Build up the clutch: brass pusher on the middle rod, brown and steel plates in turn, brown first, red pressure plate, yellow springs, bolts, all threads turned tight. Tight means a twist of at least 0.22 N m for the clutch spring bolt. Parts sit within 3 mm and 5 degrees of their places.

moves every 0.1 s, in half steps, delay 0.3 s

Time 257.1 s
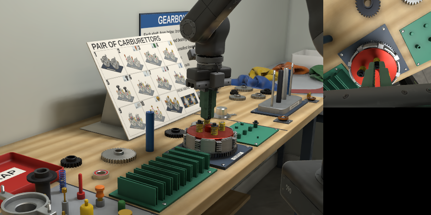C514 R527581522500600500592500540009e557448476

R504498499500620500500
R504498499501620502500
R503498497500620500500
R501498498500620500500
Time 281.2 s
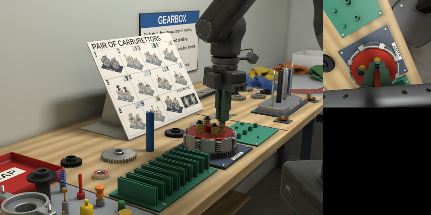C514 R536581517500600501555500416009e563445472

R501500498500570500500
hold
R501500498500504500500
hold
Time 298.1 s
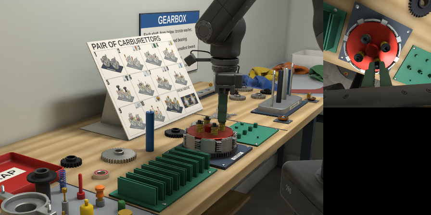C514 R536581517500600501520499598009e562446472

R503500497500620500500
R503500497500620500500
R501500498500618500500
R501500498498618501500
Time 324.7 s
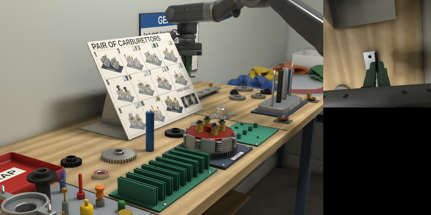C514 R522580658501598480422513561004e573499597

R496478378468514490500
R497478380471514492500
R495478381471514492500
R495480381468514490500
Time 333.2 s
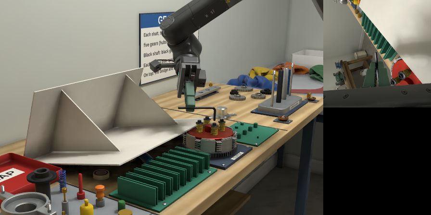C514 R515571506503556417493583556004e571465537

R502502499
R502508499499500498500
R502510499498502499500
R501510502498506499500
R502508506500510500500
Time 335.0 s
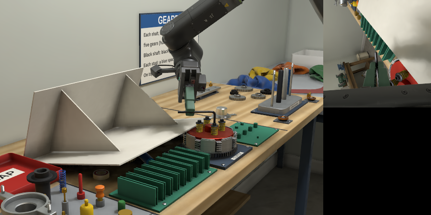C514 R515573506501553416496584553004e569466539

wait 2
R503500497499494498500
R506502492498488494500
R507504488497478490500
R508506483496472487500
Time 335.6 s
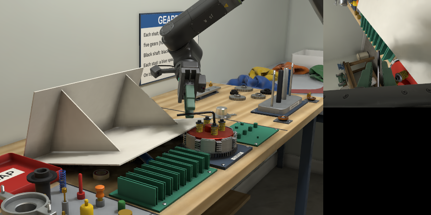C514 R515574506501554416496584554019e569467539

R506506486496474487500
R507504490497482490500
R507500494499490496500
hold
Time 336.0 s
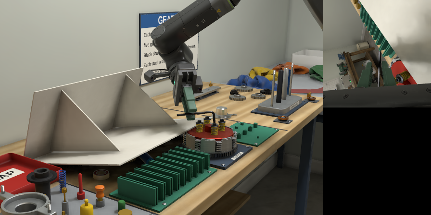C514 R516575504517551416494586551019e563471537

hold
R501498502500502500481
hold
hold
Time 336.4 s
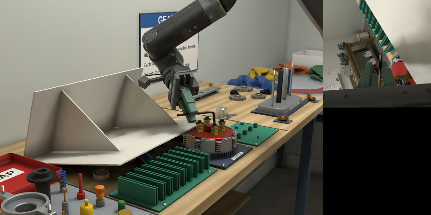C514 R516575502527550417493586550019e560475535

hold
hold
hold
hold
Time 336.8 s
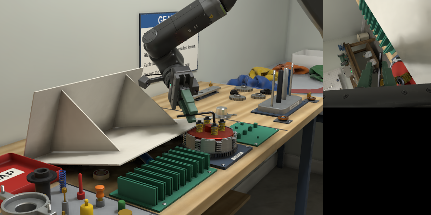C514 R516575502526550417494586550011e560474535

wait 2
R501498502500504500500
R499498504500508500500
R500498506499514502500
R499498511501520502500
R498500513500524500500
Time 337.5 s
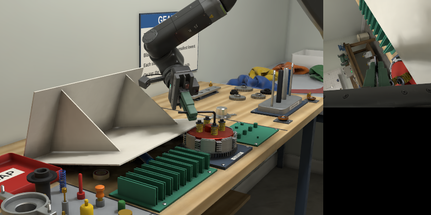C514 R516575503526549417495586550004e561474536

R499500513500524500500
R499500513500524500500
R499498513500524500500
R500498515500524500500
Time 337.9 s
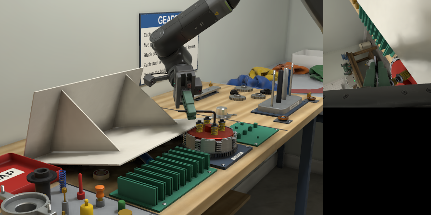C514 R516575504514549414501587550004e563472538

R502498516502524499500
R502498516502524499500
R502498516500526500500
R504498515500526500500
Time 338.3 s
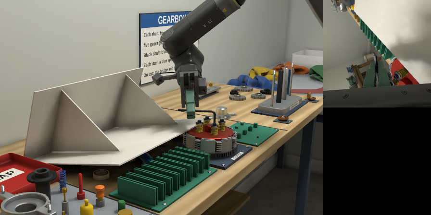C514 R515575507498549413510587548004e567468541

R504498515500524500500
R506498515499522498500
R506498515499520498500
R507498510499514498500
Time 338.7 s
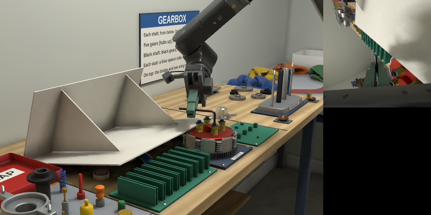C514 R515575509481549415519587546004e571465543

R507498509501508498500
hold
hold
R505496505500496500500
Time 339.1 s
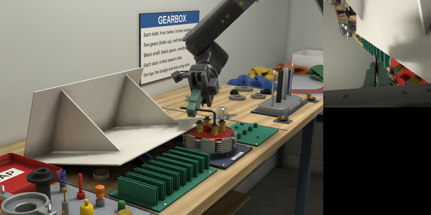C514 R515575511469549418525587543004e574463544

R504496501502492499500
R503498495504486499500
R502496491504482501500
R502494491504482501500
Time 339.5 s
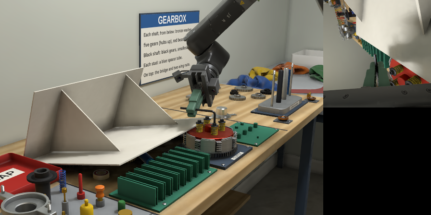C514 R515575511469550419525587543004e575462544

R502490491504484501500
R502488493
R501484496
R502484499500498500500
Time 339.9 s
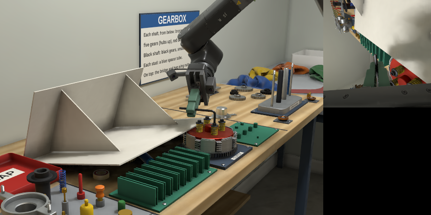C514 R515575510478552418519585549004e574463542

R504486501500496500500
R512492505500486500500
R518496512498474501500
R523500514498468501500
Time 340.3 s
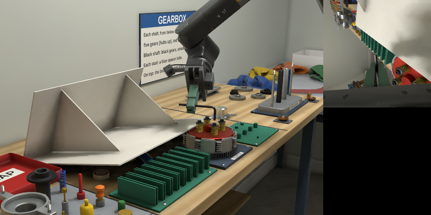C514 R515572509481553417517585551004e575462541

R525502514500466500500
R522502510502472499500
R516502506500480500500
R511500503500488500500
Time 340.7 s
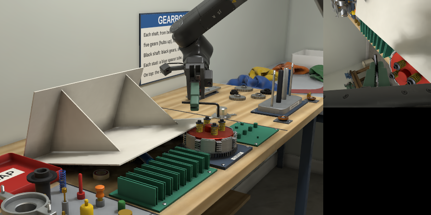C514 R518571511495552415509585552004e573464542

R504500501
R502502499
hold
hold
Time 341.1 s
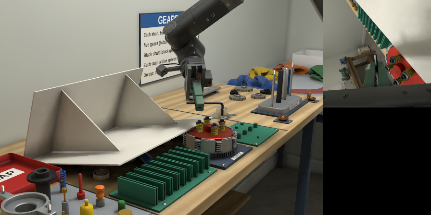C514 R521572513509553415500585553004e570466542

R502498499
hold
R502500499501498502500
R502504499502496501500
R503510497502496501500
R503512497502496501500
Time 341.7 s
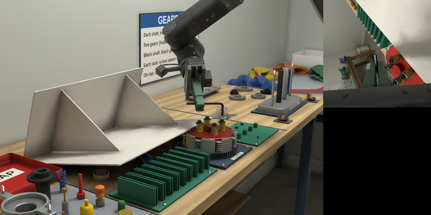C514 R521572513509553416500585553004e570466542

R501510504502504501500
R500506508501512502500
R501504510501520502500
R501502512500524500500
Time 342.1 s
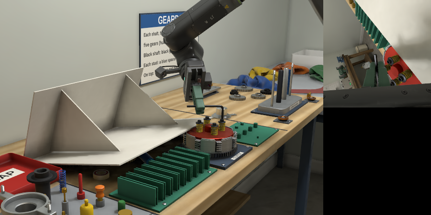C514 R522574512511554417498584554004e569467541

R500498515500526500500
R502500516500526500500
R502500514502526499500
R504500513502526499500
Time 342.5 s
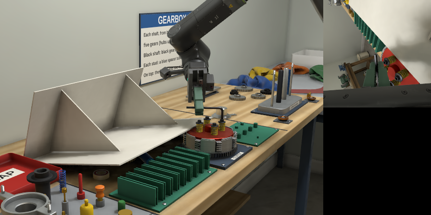C514 R521575514499554416505584554004e571465543

R504498515500526500500
R504498515500526500500
R506500515499526498500
R507500517501526498500
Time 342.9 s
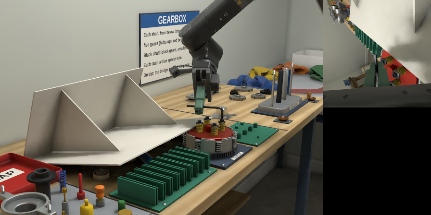C514 R521575517482555418515584553004e575462546

R509498516501526498500
R508498514499524498500
R507498510499516498500
R506498507499508498500
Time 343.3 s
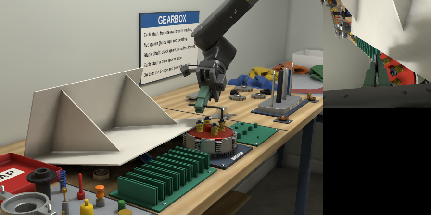C514 R521575520466554423525584548004e580459547

hold
hold
R504498501499498498500
R504498499502494499500
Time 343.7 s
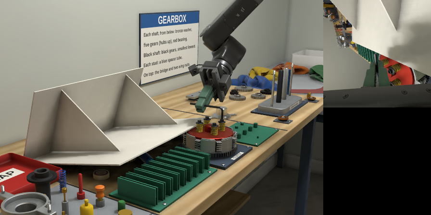C514 R521575522457555428531584545004e582457547

R503498495502488499500
R502498491502482499500
R501494489502482499500
R499490490502486499500
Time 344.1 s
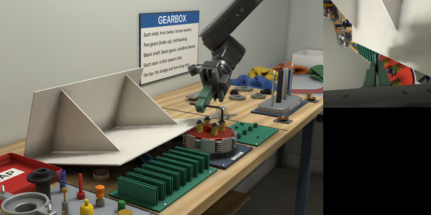C514 R521575521459555427530584546004e582457547

R500486494502492501500
R501484498
R502486499500498500500
R498488501500496500500
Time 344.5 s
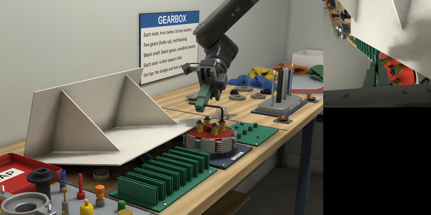C514 R521575520467556424524583551004e581458546

R489492499500486500500
R482496497500474500500
R480500495500468500500
R480500495500466500500
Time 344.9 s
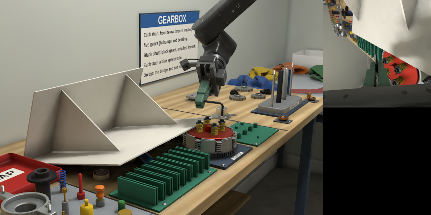C514 R521572520469557423523582552004e582457545

R480500495500464500500
R482500497500466500500
R487500498498474501500
R491500498498480501500
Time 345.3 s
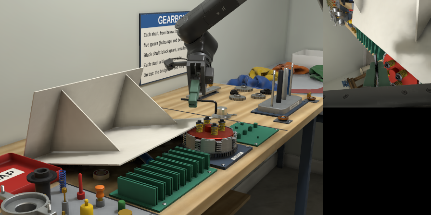C514 R516572519487557419511582556004e575462545

hold
R499500498
hold
R502500499
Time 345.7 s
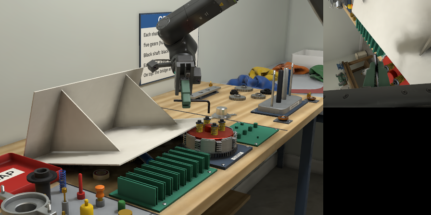C514 R513572518505556417499583556004e568468544

hold
hold
R502502499500498500500
R502504499498496501500
R502510499496494499500
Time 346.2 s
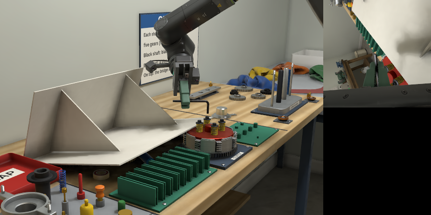C514 R513572518505556417498583556004e568468544

R501512502496496499500
R501510504498504501500
R502506506500512500500
R501504510500520500500
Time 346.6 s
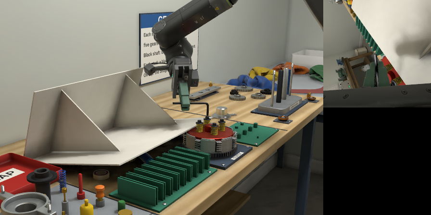C514 R513574518508554416497584554004e566470544

R499500513500524500500
R499500513501524502500
R502500514502526499500
R502500514502526499500
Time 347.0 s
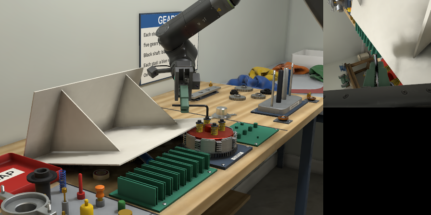C514 R512575520499554416503584553004e566470546

R502500516500526500500
R504500515500526500500
R504500515502526499500
R506500515502526499500
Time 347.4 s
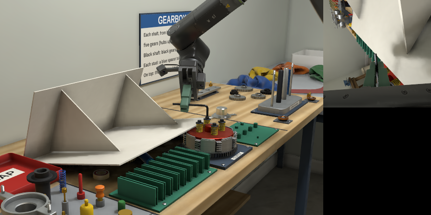C514 R512575523483554418513584552004e571467548

R507500517499526498500
R509500516499524498500
R508498514501522498500
R507498510501516498500
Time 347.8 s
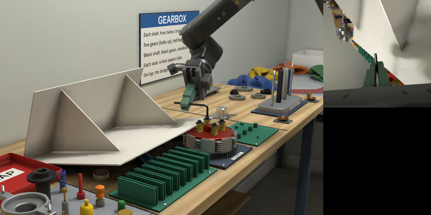C514 R512575525466553423522584549004e575463550

R507500509499510498500
hold
hold
R507498504501498498500
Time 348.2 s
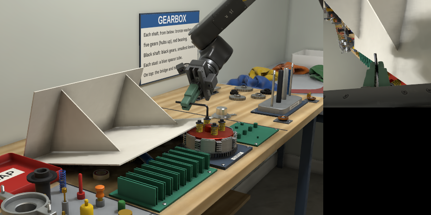C514 R512575527456554428529584545004e579461550

R504498499502492499500
R502498493504484499500
R501498489504480499500
R501494489504482501500
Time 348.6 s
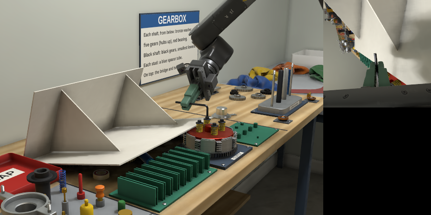C514 R512575527456554428529584545004e579461550

R500488492502486501500
R500484494
R501484496
R499484496500502500500
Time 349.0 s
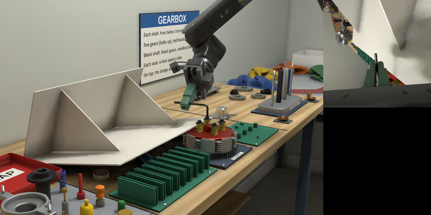C514 R512575525466556424522583551004e577461549

R494488493500508500500
R487494485500522500500
R482500480500532500500
R484500482500532500500
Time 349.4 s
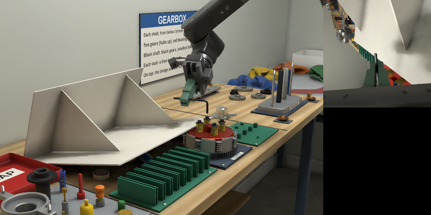C514 R511572524466556424521583552004e578460547

R487500485501524502500
R493502491501514502500
hold
R500500500
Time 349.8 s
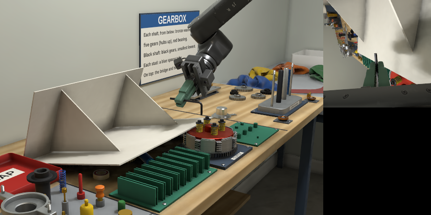C514 R507572521451556433532583546004e581457544

hold
hold
hold
R502500499
